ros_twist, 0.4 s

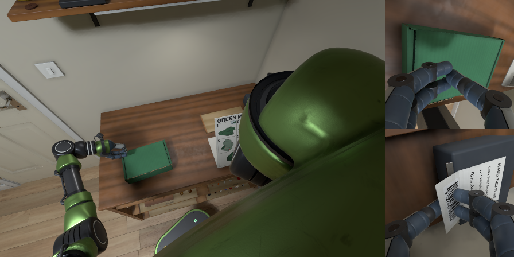R 321 -832 890, 29 -34 -90, 79 -45 42, 8, tips 0 -12 145, 12 13 147, -12 12 146. L 567 -28 946, -14 -48 -87, -25 -83 50, 0, tips 0 4 144, 12 -6 146, -12 -4 146. Base. Head -41 57. Camera 86 -49 1709, 40 -35 -84, -66 -75 0

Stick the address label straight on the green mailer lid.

right_twist: {linear: {x: -0.001, y: 0.001, z: 0.001}, angular: {x: 0.00, y: 0.00, z: 0.00}}
right_gripper: {position: 0.000}
right_thumb: {thumb_x: 0.000, thumb_y: 0.039, thumb_z: -0.016}
right_index: {index_x: 0.000, index_y: -0.036, index_z: -0.014}
right_middle: {middle_x: 0.000, middle_y: -0.032, middle_z: -0.012}
left_twist: {linear: {x: 0.000, y: 0.000, z: 0.000}, angular: {x: 0.00, y: 0.00, z: 0.00}}
left_gripper: {position: 0.000}
left_thumb: {thumb_x: 0.000, thumb_y: 0.000, thumb_z: 0.000}
left_index: {index_x: 0.000, index_y: 0.000, index_z: 0.000}
left_middle: {middle_x: 0.000, middle_y: 0.000, middle_z: 0.000}
cmd_vel: {linear: {x: 0.000, y: 0.000}, angular: {z: 0.000}}
head: {pan: 0.00, tilt: 0.00}
